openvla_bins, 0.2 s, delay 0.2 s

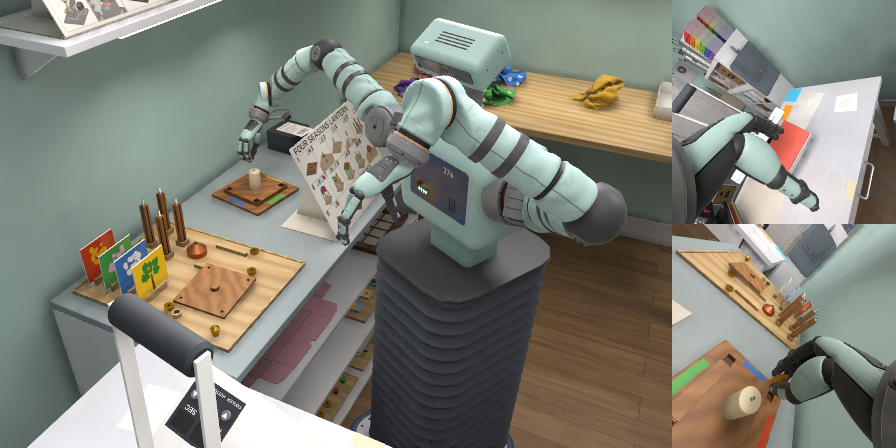R -266 -207 1936, -6 86 51, -62 37 -69, 6, tips 12 30 104, 19 48 105, 4 49 105. L 51 2 947, 0 83 55, 83 -30 46, 81, tips 13 10 103, 18 -89 104, 3 -90 105. Base. Camera 1036, 0 -83 -55

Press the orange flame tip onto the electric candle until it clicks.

128 129 129 128 128 128 0 128 128 128 128 128 128 128 128 128 128 128 128 128 128 128 255 128 128 128 128 128 128 128 128 128 128 128 128
